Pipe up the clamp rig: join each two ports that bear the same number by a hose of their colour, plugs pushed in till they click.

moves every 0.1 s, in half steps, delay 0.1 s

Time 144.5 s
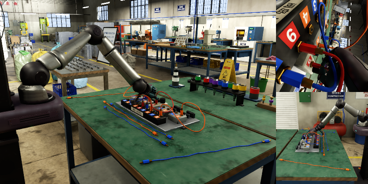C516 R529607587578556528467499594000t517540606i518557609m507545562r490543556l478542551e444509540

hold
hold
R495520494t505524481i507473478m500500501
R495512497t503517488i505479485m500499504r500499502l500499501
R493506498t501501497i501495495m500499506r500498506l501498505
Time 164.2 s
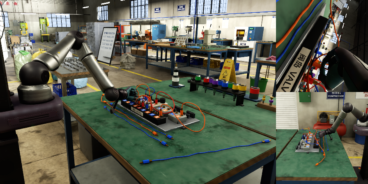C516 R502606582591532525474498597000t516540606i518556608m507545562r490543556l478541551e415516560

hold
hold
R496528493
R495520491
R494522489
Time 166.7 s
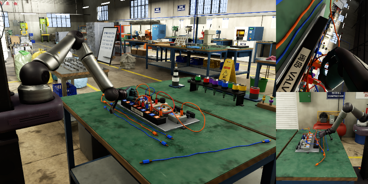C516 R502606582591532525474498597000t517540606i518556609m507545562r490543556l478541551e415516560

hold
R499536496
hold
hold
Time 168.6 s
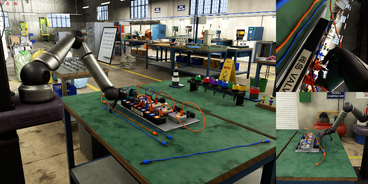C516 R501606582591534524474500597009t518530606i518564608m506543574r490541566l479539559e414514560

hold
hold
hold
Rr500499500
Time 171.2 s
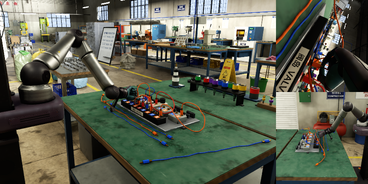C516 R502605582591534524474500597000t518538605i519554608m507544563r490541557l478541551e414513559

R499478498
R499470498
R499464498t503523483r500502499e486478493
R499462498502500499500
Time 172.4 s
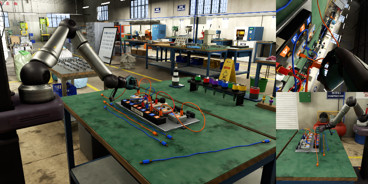C516 R501589583592531525474500597000t518538605i519554608m507545563r490543556l478542551e408501554

hold
hold
hold
hold
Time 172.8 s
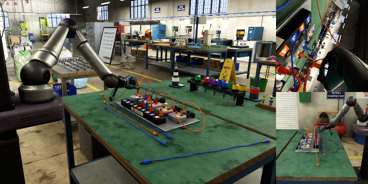C516 R502588583592531525474500597000t518538605i519554608m507545563r490543556l478542551e408501554

R502496499498500507500
R503492500495500517500
R505486503493500526500
R505484503489500534500
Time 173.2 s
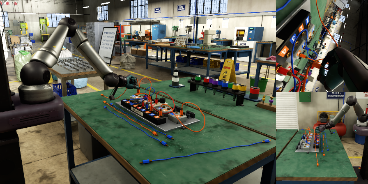C516 R502588583589538524474500597000t518538605i519554608m507545563r490543556l478542551e409498552

R507482505489500540500
R508480504489500543500
R508480504489500543500
R507480502489500543500e529458448
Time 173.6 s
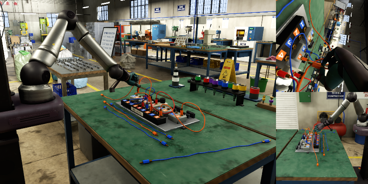C516 R502586585579558522474500596000t517538605i519554608m507545563r490543556l478542551e412489543

R507478502489500543500e529466453
R508480504487500541500
R508482501489500537500
R507486499490500532500
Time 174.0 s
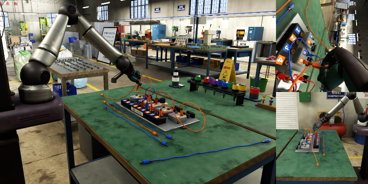C516 R503584586566573518473500596000t517538605i519554608m507545563r490543556l478542551e415485538

hold
hold
R499496498499500506500
hold
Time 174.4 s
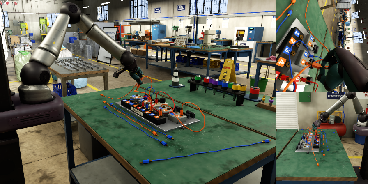C516 R503583586558580515474500596000t517538605i519554608m507545563r490543556l478542551e418484536

hold
hold
hold
hold
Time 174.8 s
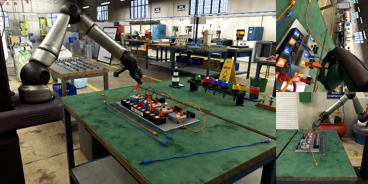C516 R503583586557581516474500596000t517538605i519554608m507545563r490543556l478542551e418484535

hold
hold
hold
R480498485502500493500
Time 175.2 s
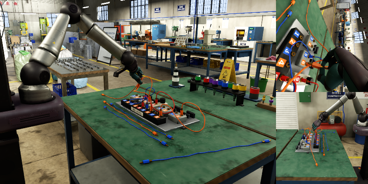C516 R503583586557581516474500596000t517538605i519554608m507545563r490543556l478542551e418484535

R460498473505500483500
R437498458507500476500
R425498450507500474500
R423500444507500471500
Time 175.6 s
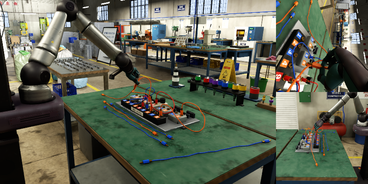C516 R496583581564574518473500596000t517538605i519554608m507545563r490543556l478542551e413480533

R420500444507500471500
R420498444509500470500
R420498444509500470500e440492503
R427498446507502471500
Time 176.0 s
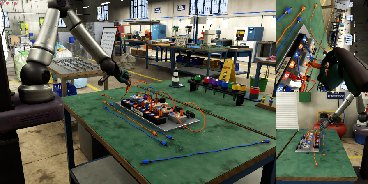C516 R484583573575563521473500596000t517538605i519554608m507545563r490543556l478542551e404476531

R436498454505502475500
R457498466503502482500
hold
hold
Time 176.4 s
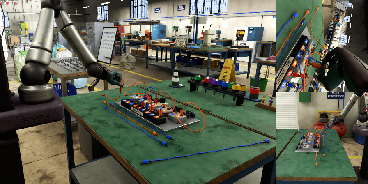C516 R476582568582553522474500597000t517538605i519554608m507545563r490543556l478542551e398476532

hold
hold
hold
hold
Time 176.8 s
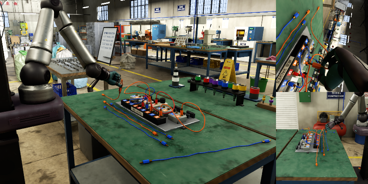C516 R476582568582553522474501597000t517538605i519554608m507545563r490543556l478542551e397476532

hold
hold
hold
hold
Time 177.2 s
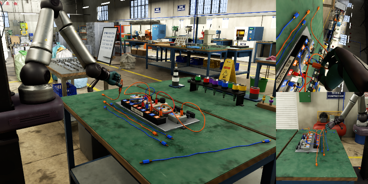C516 R476582568582553522474501597000t517538605i519554608m507545563r490543556l478542551e397476532

R497524497504500492500
R496550498507500484500
R497578500508500475500
R504588505509500470500
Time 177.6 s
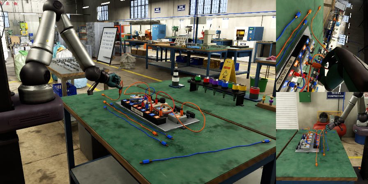C516 R476588568585547523474500597000t517538605i519554608m507545563r490543556l478542551e399484541

R520580512507500471500
R536564522507500474500
R552540532506500482500
R560522539504500489500
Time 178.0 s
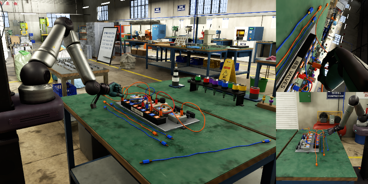C516 R480598571591534524474500597000t517538605i519554608m507545563r490543556l478542551e404502556

R563502539502500493500
R560488539
R558476536
R555468535
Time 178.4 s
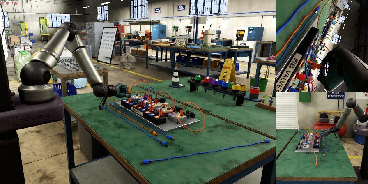C516 R490598578592531525474500597000t517538605i519554608m507545563r490543556l478542551e408504556

R552468532
R551474533
R548484533
R547494532
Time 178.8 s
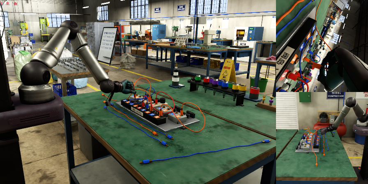C516 R498594583592531525474500597000t517538605i519554608m507545563r490543556l478542551e410503555

R540506527
R532518520
R521530514e517538517
R511536504
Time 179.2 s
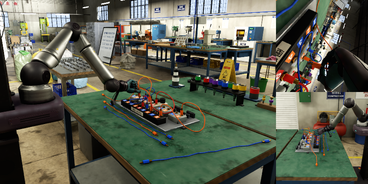C516 R504596587592531524474500597000t517538605i519554608m507545563r490543556l478542551e413506556

R502536499
R495532491
R491520486
R490510482
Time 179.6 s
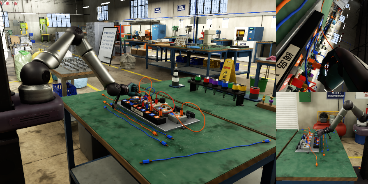C516 R504602587592531525474500597000t517538605i519554608m507545563r490543556l478542551e414511558

R488502479
R488500479
hold
hold
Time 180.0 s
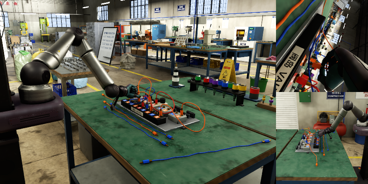C516 R502602584592531525474500597000t517538605i519554608m507545563r490543556l478542551e414511558

hold
hold
R492500494
R487502490502500499500
R481504490
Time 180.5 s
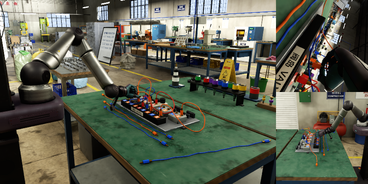C516 R501602584592531525474500597000t517538605i519554608m507545563r490543556l478542551e414511558

R478506489
R478506489
R474506487
R473504486
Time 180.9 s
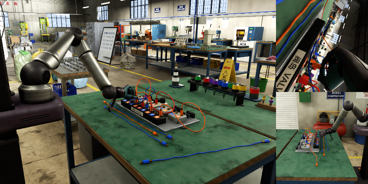C516 R498603582592531525474500597000t517538605i519554608m507545563r490543556l478542551e413511559

R470502486
R470500486
R473498486
R489494493
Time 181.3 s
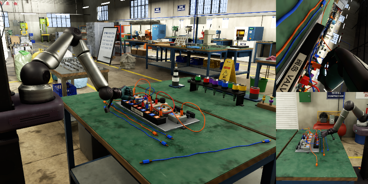C516 R493604580592531525474500597000t517538605i519554608m507545563r490543556l478542551e411511559

R510492500
R526490507
R533488509
R532490510
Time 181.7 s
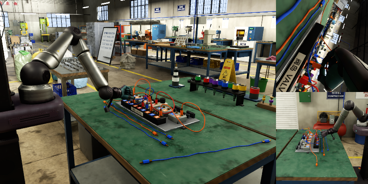C516 R496603581592531525474500597000t517538605i519554608m507545563r490543556l478542551e412510559

R530490512
R529492510
R528494508
R519496505
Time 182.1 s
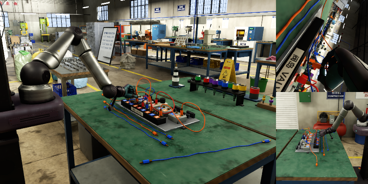C516 R500602583592531525474500597000t517538605i519554608m507545563r490543556l478542551e414510558

hold
hold
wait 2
R500502497
R500506497498500501500
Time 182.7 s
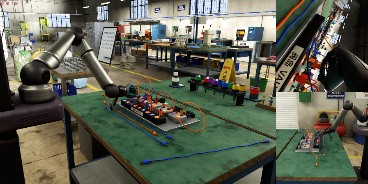C516 R502602584592531525474500597000t517538605i519554608m507545563r490543556l478542551e415510558

R506506501
R512502505
R518496509
R520490509
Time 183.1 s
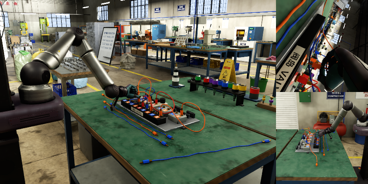C516 R503602584592531525474500597000t517538605i519554608m507545563r490543556l478542551e415511558

R516480507
R511472504
R505464503
R501460502
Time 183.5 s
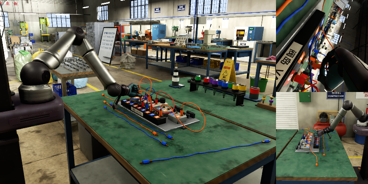C516 R506600586592531524474500597000t517538605i519554608m507545563r490543556l478542551e415509557

R498460501
R499462498e487478490
R499472498
hold
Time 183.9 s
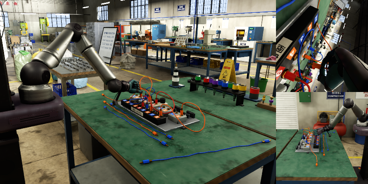C516 R506595586592531525474500597000t517538605i519554608m507545563r490543556l478542551e414505555

hold
hold
hold
R502502499499500506500
R504504499497500513500
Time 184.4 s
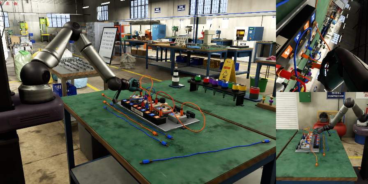C516 R506593586592531525474501597000t517538605i519554608m507545563r490543556l478542551e413504555

R508508501497500518500
R508510501495500522500
R508510501493498524500
R510510500493498524500
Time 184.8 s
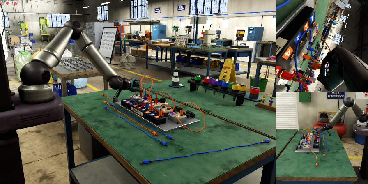C516 R506595587588540524474500597000t517538605i519554608m507545563r490543556l478542551e415502553

R510510500493500524500
R510510500495500525500
R508512501495500525500
R508512501495500525500
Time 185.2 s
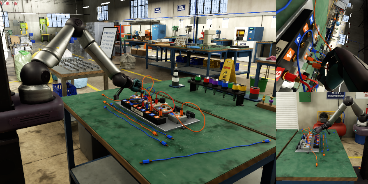C516 R508597587582552523474500596000t517538605i519554608m507545563r490543556l478542551e419499549

R508510501493500524500
R508510501493500524500
R510512500493500524500
R510512500493500524500
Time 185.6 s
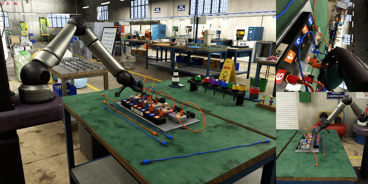C516 R509599588575563521474500596000t517538605i519554608m507545563r490543556l478542551e423497546

R508512501493500523500
R507512499494500521500
R504510499495500517500
R505510496497500513500
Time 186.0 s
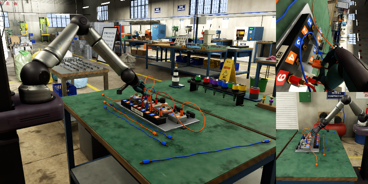C516 R510602588568571519474500596000t517538605i519554608m507545563r490543556l478542551e426497544

R503510497497500513500
R502512496498500510500
R500514497498500510500
R499514496498500510500
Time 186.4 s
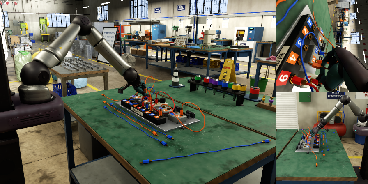C516 R510604588563576517474500597000t517538605i519554608m507545563r490543556l478542551e429498543

R492510494
R484504487
R476500483
R473494483
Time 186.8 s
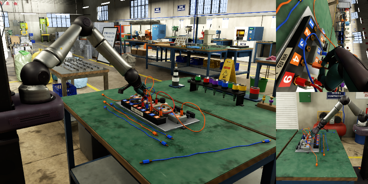C516 R510606587560579516474500597000t517538605i519554608m507545563r490543556l478542551e430498543

R472488484500500503500
R471478487499500506500
R473470489498500507500
R472466492496500508500
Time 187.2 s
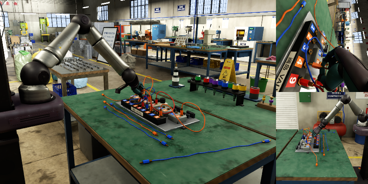C516 R505604585558580516474500597000t517538605i519554608m507545563r490543556l478542551e427494541

R472466492496500508500
R475468492498500510500
R481476492
hold
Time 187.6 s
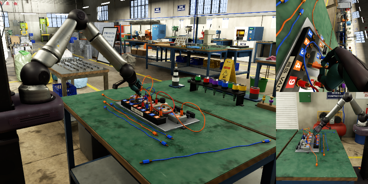C516 R501599584555582515474500597000t517538605i519554608m507545563r490543556l478542551e424489538

hold
hold
R500498497
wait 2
R502496499502500493500
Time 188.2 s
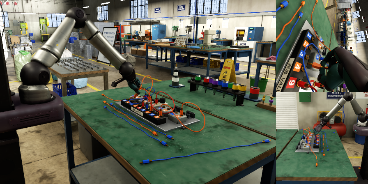C516 R500598584554583515474500597000t517538605i519554608m507545563r490543556l478542551e424489538

R504494502504500486500
R505494503505500481500
R508494504507500476500
R507494502507500476500
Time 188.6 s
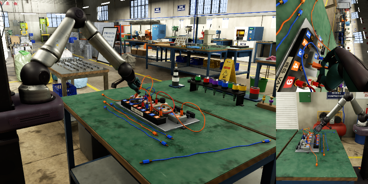C516 R501598585559579516474500596000t517538605i519554608m507545563r490543556l478542551e423489538

R508494501507500476500
R508494501507500477500
R510494502505500475500
R510494502507500474500
